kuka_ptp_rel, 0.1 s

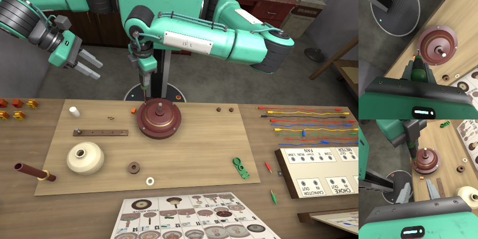R joints 79 76 -63 130 -57 69 -38, 413 -216 260, 0 67 -74, 100 1 1, 44. L joints 102 11 -87 113 103 -90 43, 403 -63 217, 0 0 -100, 86 51 0, 29. Torso joints 575. Base. Camera 848 -26 694, -49 16 -86, 6 99 15

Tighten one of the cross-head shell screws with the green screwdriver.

R: PTP_REL {A1 0.04, A2 -0.04, A3 0.01, A4 0.02, A5 -0.02, A6 0.02, A7 0.08}
L: PTP_REL {A1 1.17, A2 0.19, A3 -1.03, A4 0.29, A5 0.56, A6 1.25, A7 12.12}
L: GRIP(0.1)
